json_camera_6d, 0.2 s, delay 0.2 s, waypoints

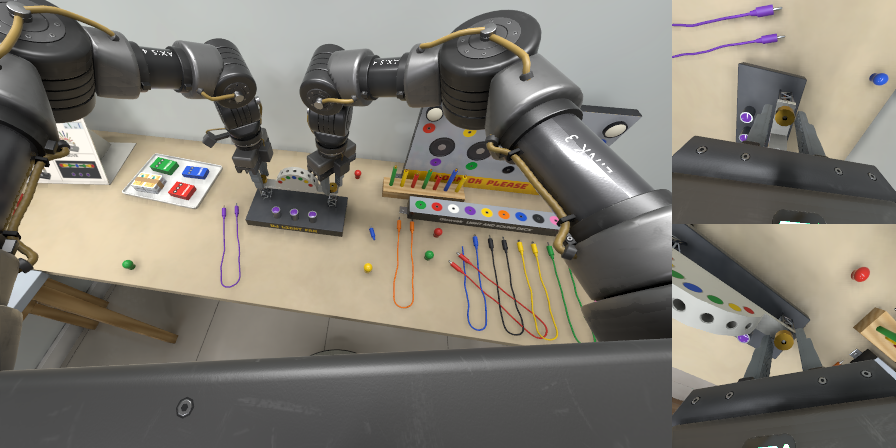R -9 -100 694, 0 54 84, 75 -56 35, 33. L -197 -122 708, 0 54 84, 15 -83 53, 33. Base. Camera 641, 0 -54 -84
{"right": {"position": [-0.009, -0.100, 0.694], "rotation": [-0.658, -0.635, 0.405, 0.753, -0.555, 0.354], "gripper": 0.033}, "left": {"position": [-0.197, -0.122, 0.708], "rotation": [-0.988, -0.126, 0.084, 0.151, -0.834, 0.531], "gripper": 0.033}, "base": [0.000, 0.000, 0.000]}

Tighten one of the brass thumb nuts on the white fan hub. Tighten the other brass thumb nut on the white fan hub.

{"right": {"position": [-0.010, -0.099, 0.693], "rotation": [-0.999, -0.027, 0.019, 0.033, -0.843, 0.537], "gripper": 0.033}, "left": {"position": [-0.197, -0.122, 0.709], "rotation": [-0.759, 0.547, -0.353, -0.651, -0.641, 0.406], "gripper": 0.033}, "base": [0.000, 0.000, 0.000]}
